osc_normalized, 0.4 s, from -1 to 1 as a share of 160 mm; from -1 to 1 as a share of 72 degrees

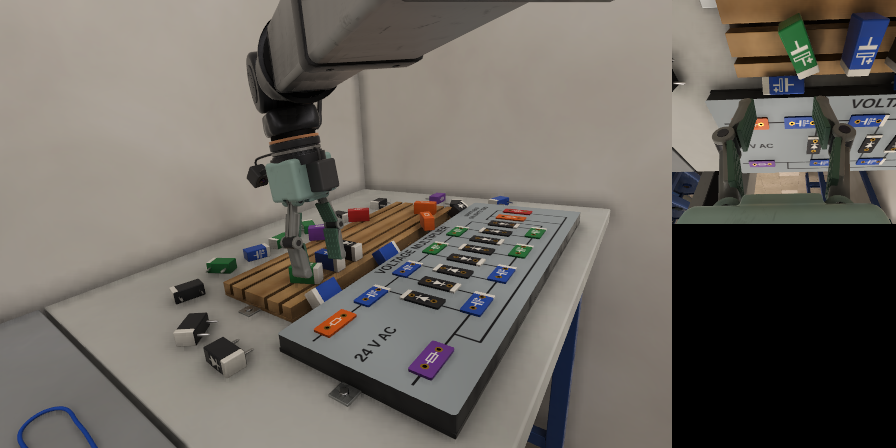R 599 -342 68, -14 0 -99, 0 -100 0, 56. Base. Camera 279 -12 256, 63 -72 -30, -77 -63 -9

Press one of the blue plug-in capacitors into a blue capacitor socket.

[-0.017, -0.002, -0.184, 0.000, 0.000, 0.000, -0.17, 0.000, 0.000, 0.000]
